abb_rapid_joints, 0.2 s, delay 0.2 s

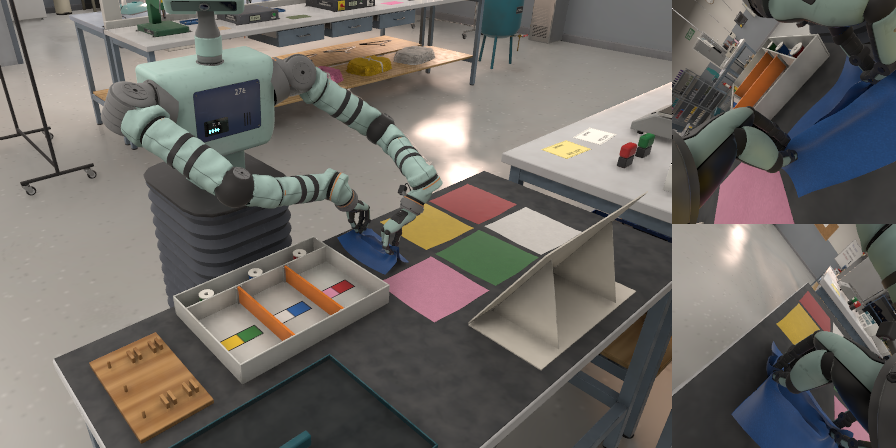R joints 69 -8 -87 68 73 -45 16, 289 260 41, 0 2 -100, 1 100 2, 0, tips 13 37 102, 18 45 105, 4 41 103. L joints 27 51 -32 87 117 -83 -51, 422 259 39, 0 -3 -100, 1 100 -3, 0, tips 12 -32 103, 17 -44 105, 3 -46 104. Torso joints 315. Base. Camera 1306 -686 856, -66 56 -50, 65 76 0
T_ROB_R: MoveAbsJ [69.1,-7.7,-86.7,67.9,72.9,-45.0,15.9], vmax, fine, tool0;
T_ROB_R: g_MoveTo 0.0;
T_ROB_R: Set_thumb [12.6,37.4,102.5];
T_ROB_R: Set_index [18.1,45.3,104.7];
T_ROB_R: Set_middle [3.5,40.5,103.1];
T_ROB_L: MoveAbsJ [26.9,51.4,-32.4,86.6,117.2,-83.3,-50.6], vmax, fine, tool0;
T_ROB_L: g_MoveTo 0.0;
T_ROB_L: Set_thumb [12.4,-32.3,103.3];
T_ROB_L: Set_index [16.7,-43.6,104.7];
T_ROB_L: Set_middle [3.3,-45.6,103.9];
Set_torso [314.9];
Set_base [0.0,0.0,0.0];

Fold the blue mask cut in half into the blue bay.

T_ROB_R: MoveAbsJ [71.4,-7.1,-88.0,69.0,74.0,-44.1,17.6], vmax, fine, tool0;
T_ROB_R: Set_thumb [14.7,47.9,98.4];
T_ROB_R: Set_index [17.2,37.0,101.4];
T_ROB_R: Set_middle [3.6,39.9,102.7];
T_ROB_L: MoveAbsJ [27.3,52.1,-32.4,87.3,117.9,-83.7,-49.8], vmax, fine, tool0;
T_ROB_L: Set_thumb [14.4,-45.3,98.2];
T_ROB_L: Set_index [16.5,-33.6,100.5];
T_ROB_L: Set_middle [3.4,-43.4,103.0];
Set_base [0.0,0.1,0.0];
